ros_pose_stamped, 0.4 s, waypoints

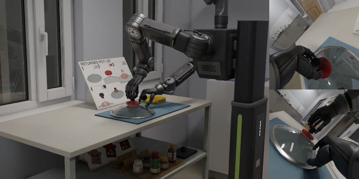R 477 48 43, 25 47 -85, 40 75 53, 19, tips 13 17 105, 13 62 105, 5 36 62, -8 34 55, -18 32 50. L 476 143 103, 0 0 -100, -10 -100 0, 48, tips 13 -9 105, 18 -70 105, 3 -70 105, -11 -70 102, -23 -72 92. Base. Camera -732 1701 494, 60 -78 -18, -79 -61 0
right_pose: {position: {x: 0.4770, y: 0.0476, z: 0.0433}, orientation: {x: 0.232, y: 0.933, z: 0.268, w: 0.066}}
right_gripper: {position: 0.0189}
right_thumb: {thumb_x: 0.0129, thumb_y: 0.0175, thumb_z: 0.1045}
right_index: {index_x: 0.0128, index_y: 0.0618, index_z: 0.1052}
right_middle: {middle_x: 0.0055, middle_y: 0.0362, middle_z: 0.0622}
right_ring: {ring_x: -0.0082, ring_y: 0.0337, ring_z: 0.0553}
right_little: {little_x: -0.0176, little_y: 0.0324, little_z: 0.0500}
left_pose: {position: {x: 0.4763, y: 0.1426, z: 0.1035}, orientation: {x: 0.999, y: -0.049, z: 0.000, w: 0.002}}
left_gripper: {position: 0.0484}
left_thumb: {thumb_x: 0.0129, thumb_y: -0.0087, thumb_z: 0.1048}
left_index: {index_x: 0.0180, index_y: -0.0696, index_z: 0.1054}
left_middle: {middle_x: 0.0030, middle_y: -0.0699, middle_z: 0.1054}
left_ring: {ring_x: -0.0108, ring_y: -0.0702, ring_z: 0.1020}
left_little: {little_x: -0.0232, little_y: -0.0719, little_z: 0.0918}
base: {forward: 0.0000, left: 0.0000, turn_left: 0.000}

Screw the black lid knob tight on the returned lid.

right_pose: {position: {x: 0.4768, y: 0.0483, z: 0.0420}, orientation: {x: 0.232, y: 0.932, z: 0.269, w: 0.066}}
right_gripper: {position: 0.0216}
right_thumb: {thumb_x: 0.0138, thumb_y: 0.0150, thumb_z: 0.1049}
right_middle: {middle_x: 0.0054, middle_y: 0.0364, middle_z: 0.0616}
right_ring: {ring_x: -0.0082, ring_y: 0.0338, ring_z: 0.0553}
right_little: {little_x: -0.0174, little_y: 0.0323, little_z: 0.0501}
left_pose: {position: {x: 0.4777, y: 0.1437, z: 0.1027}, orientation: {x: 0.999, y: -0.047, z: -0.001, w: 0.001}}
left_gripper: {position: 0.0386}
left_thumb: {thumb_x: 0.0130, thumb_y: -0.0137, thumb_z: 0.1048}
left_index: {index_x: 0.0180, index_y: -0.0646, index_z: 0.1054}
left_middle: {middle_x: 0.0030, middle_y: -0.0649, middle_z: 0.1054}
left_ring: {ring_x: -0.0108, ring_y: -0.0652, ring_z: 0.1020}
left_little: {little_x: -0.0232, little_y: -0.0669, little_z: 0.0918}
base: {forward: -0.0001, left: 0.0001, turn_left: 0.000}
